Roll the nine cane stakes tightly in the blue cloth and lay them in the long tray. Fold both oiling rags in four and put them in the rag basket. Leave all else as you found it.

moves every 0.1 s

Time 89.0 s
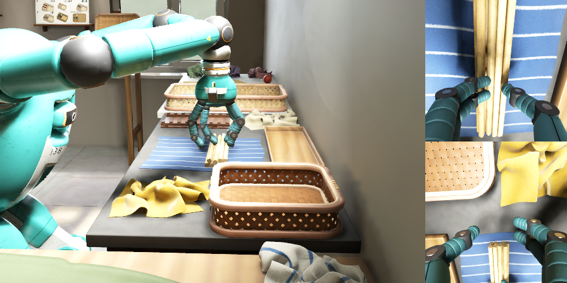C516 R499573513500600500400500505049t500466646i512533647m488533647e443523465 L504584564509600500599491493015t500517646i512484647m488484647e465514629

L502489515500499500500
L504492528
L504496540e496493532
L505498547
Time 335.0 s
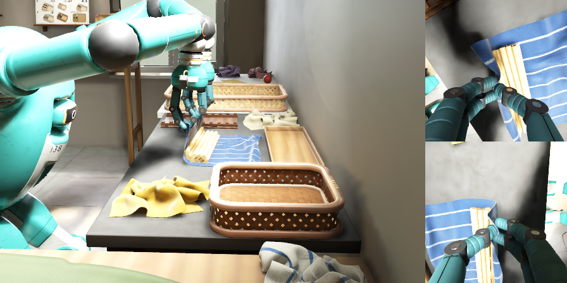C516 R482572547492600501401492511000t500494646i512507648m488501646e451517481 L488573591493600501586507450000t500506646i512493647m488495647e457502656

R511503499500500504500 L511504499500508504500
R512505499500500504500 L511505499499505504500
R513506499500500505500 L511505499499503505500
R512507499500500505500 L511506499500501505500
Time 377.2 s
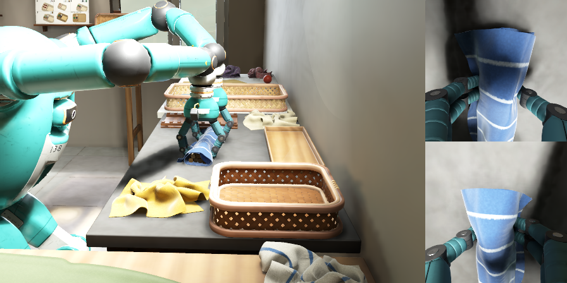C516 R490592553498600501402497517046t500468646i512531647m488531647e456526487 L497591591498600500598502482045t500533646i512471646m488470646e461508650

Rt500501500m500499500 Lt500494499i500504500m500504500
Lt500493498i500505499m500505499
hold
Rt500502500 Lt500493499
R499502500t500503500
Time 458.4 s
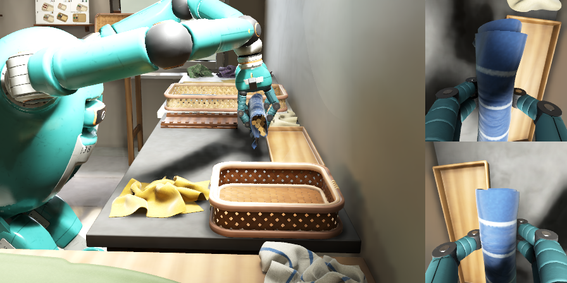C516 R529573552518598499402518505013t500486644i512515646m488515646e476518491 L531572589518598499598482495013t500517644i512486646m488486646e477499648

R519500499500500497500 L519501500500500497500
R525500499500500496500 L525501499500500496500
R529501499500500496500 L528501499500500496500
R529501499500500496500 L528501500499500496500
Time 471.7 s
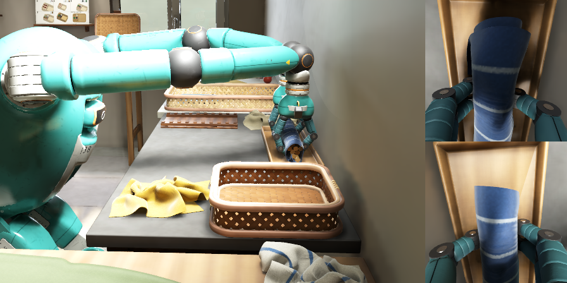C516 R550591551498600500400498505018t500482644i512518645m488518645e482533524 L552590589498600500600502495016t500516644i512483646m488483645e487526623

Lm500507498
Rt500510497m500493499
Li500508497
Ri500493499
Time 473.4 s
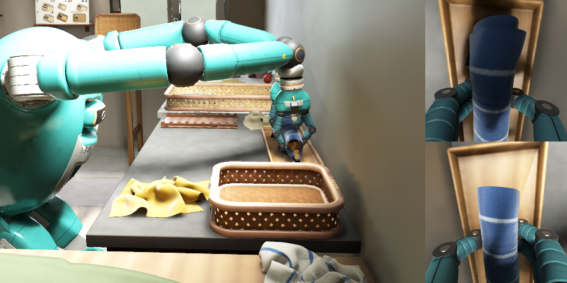C516 R551588551509600500400509504012t500486644i512515645m488515645e482530512 L553587589508600500600492495011t500513643i512486645m488485645e487520630

R501491500500500490500e498489478 L501491499499500490500e494480516
R501490500499500489500m500492498 L501490500499500489500t500491497i500508498m500508498e494480516
R501490500500500489500 L501490500500500489500
R501491500500500489500i500491497 L502491500500500488500
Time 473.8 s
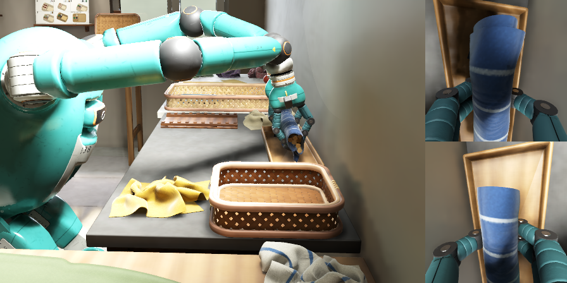C516 R552583551526596499404526504012t500486644i512515646m488515646e481526503 L554582589526596499596474495010t500513644i512486646m488485646e484512637

R502492499500500489500t500509496m500491497 L502491499499500488500t500490496i500509497m500509497
R503493500500500489500 L503492500499500489500
R505495500499500488500 L504495500500500489500
R507498500499500488500t500509497 L506498499500500489500
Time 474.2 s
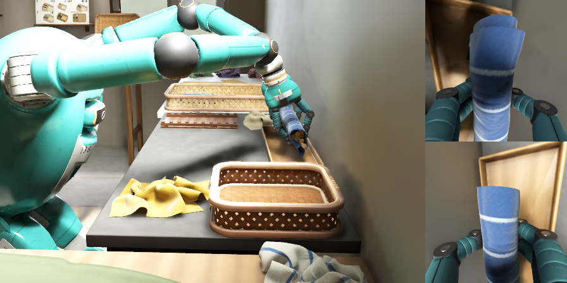C516 R554580551543590498410543504011t500487644i512515646m488515646e479524497 L556580589543590498590457496010t500513644i512486646m488485646e482507642

R507500499500500489500 L507500499499500489500
R507501500500500489500 L507500500499500488500
R507500500500500490500 L506500500500500490500
R505500500500500492500 L505500499500500493500
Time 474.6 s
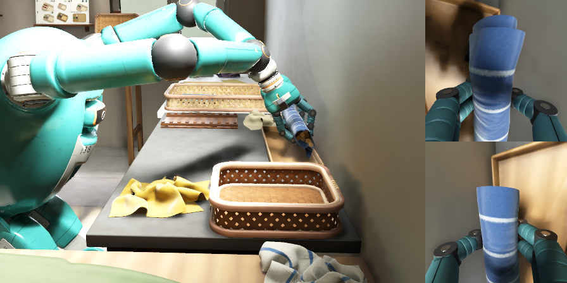C516 R557580551557582498418557504011t500487644i512515646m488515646e478524493 L559579589556583497583444496010t500513644i512486646m488485646e481505643

L503500499500500495500
R501500500500500498500
hold
hold
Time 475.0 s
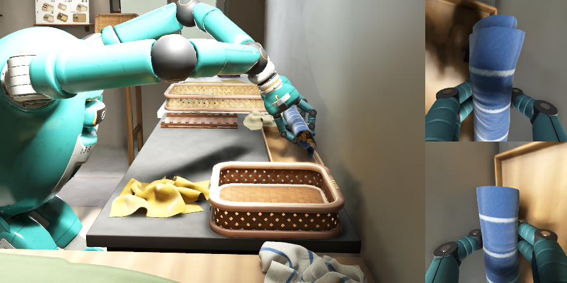C516 R557580551559581498419559504011t500487644i512515646m488515646e478525493 L560579588559581497581441496010t500513644i512486646m488485646e481505643

hold
hold
hold
R500501500 L500502500
R500504500 L500504500
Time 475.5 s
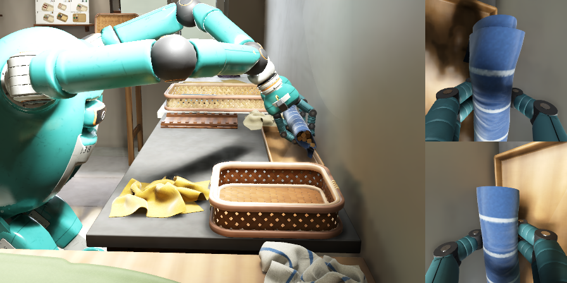C516 R557581551559581498419559504011t500487644i512515646m488515646e478525492 L560580588559581497581441496010t500513644i512486646m488485646e481505643

R500507500i500491497e501498503 L500506500
R500508500t500510496e501501502 L499508500
R499506500500500501500e501503501 L499507500500500501500
R497507500500500502500 L497507500500500502500
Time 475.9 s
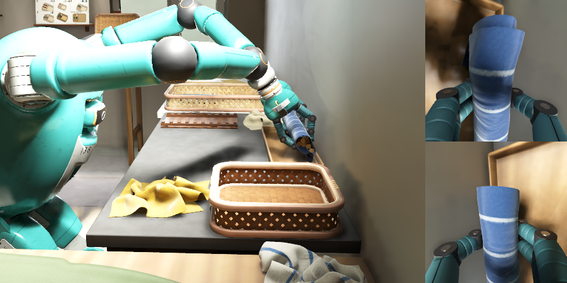C516 R557584551558581498419558504011t500487644i512515646m488515646e478525493 L559583588558581497581442496010t500513644i512486646m488485646e482506642

R496504500500501502500 L496504500500500502500
R495505501500500504500 L495505500500500503500
R494504501500500505500 L495504500500500505500
R494504501500500506500 L494503500500500506500
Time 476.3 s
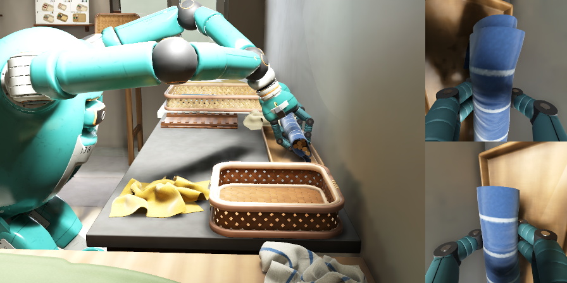C516 R555586551553585498415553504011t500487644i512515646m488515646e479526493 L557585589553585498585447496010t500513644i512486646m488485646e482507643

R493504500500500507500 L493503500500500507500e500499498
R493504500500500509500 L493504500500500509500
R493503501501500510500 L493503500501500510500
R493503501501500511500 L493504501501500510500
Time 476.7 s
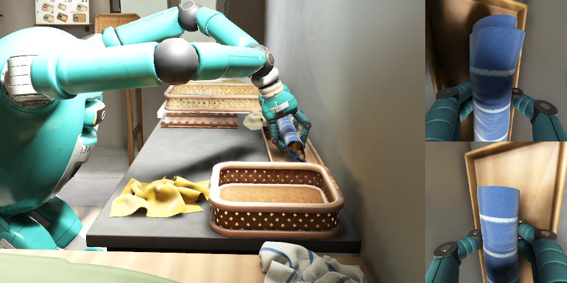C516 R552588551541591499409541504011t500487644i512515646m488515646e479526495 L554587589541591498591459496010t500513644i512486646m488485646e483508642

R494503501500500511500 L494503500500500511500
R495503501500500511500 L495503500500500511500
R496503500500500511500 L496503500500500511500
R496503500500500510500 L496503500500500511500
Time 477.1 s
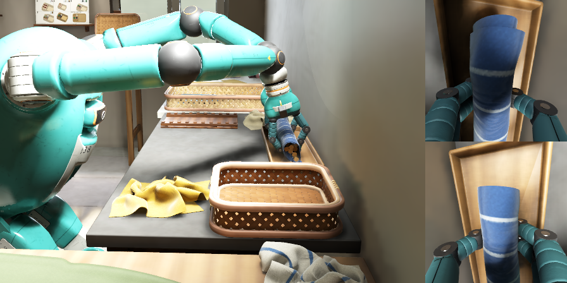C516 R549589551526597499403526504011t500487644i512515646m488515646e480528499 L551588589525597498597475496010t500513644i512486646m488485646e484512640

R497502500500500509500 L497503500501500510500
R498503500501500509500 L498503500501500509500
R498503500501500508500 L498503500500500507500t500491496
R498503501500500505500 L498503500500500505500t500495499i500505499m500505499
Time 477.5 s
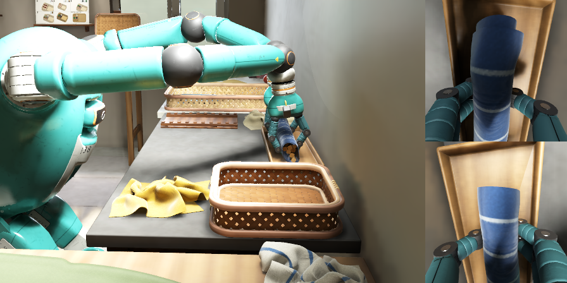C516 R548590551515599500401515504011t500486644i512515646m488515646e481530504 L550589589514599499599486496010t500513644i512486646m488485646e486516636

R499502501500500503500 Lt500497499i500503499m500503499
hold
R500502500
hold
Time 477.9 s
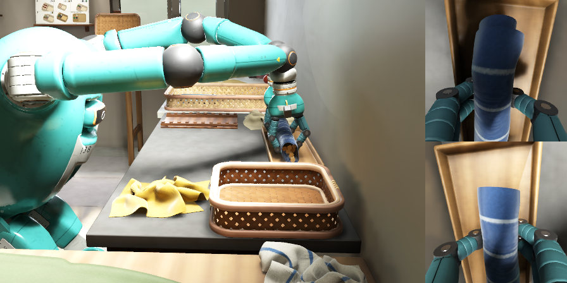C516 R548590551512599500401512504011t500486644i512515646m488515646e481530506 L550589589512599499599488495011t500514645i512486646m488485646e486517635

Li500504498m500504499
Lt500494498i500505498
Rt500510496 Lm500505499
Rt500506498i500493498m500494498 Lt500496499i500503499m500503499
Rt500499500i500499499m500499499 L501501500500500501500t500502500i500499500m500499500
R500502500499501501500t500494501i500503500m500503500 L501500500500500502500t500505501i500496501m500496501
R501501500500501502500t500493501i500506500m500505500 Lt500507501i500495501m500495501
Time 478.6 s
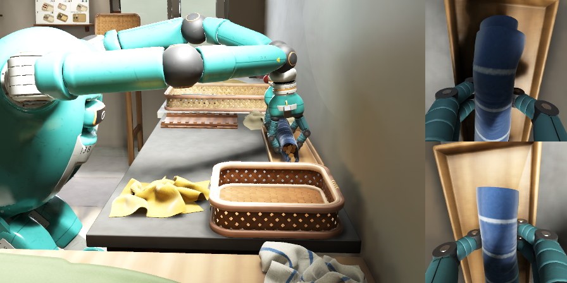C516 R548590551511599500401511505015t500484645i512516646m488516646e481530506 L550589589511599499599489495014t500516645i512485646m488484646e486517634

R501500499500500502500t500493501i500506501m500506501 L501500501500501501500t500507500i500494500m500495500
Rt500496501m500504501 L500499502500501502500t500504500i500497500m500497500
R500499497t500499500i500501500m500501500 L500499504
R500499494 L501500507
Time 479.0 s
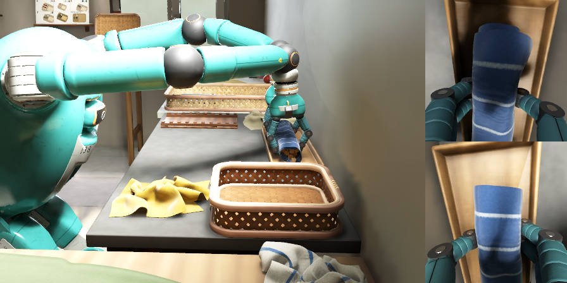C516 R548590551509600500401509505026t500478646i512521647m488521647e482530507 L550589590508600499599491494025t500522645i512480647m488479647e486518634

R500499492t500501500i500499500 L501500510t500499500
R500500492500500501500 L501500510
R500500492 L501499510
R500500492t500501500 L500500510
